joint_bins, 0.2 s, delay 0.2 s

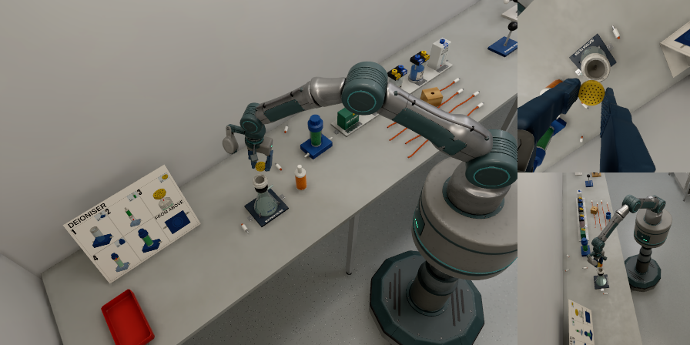R joints 6 54 68 0 50 90, 754 -76 255, 14 -1 -99, 98 -11 14, 38. Torso joints 338. Base. Camera 389 756 1358, 25 -57 -79, -97 -21 -15

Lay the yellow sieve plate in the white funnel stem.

125 135 118 128 138 131 98 128 128 128 128
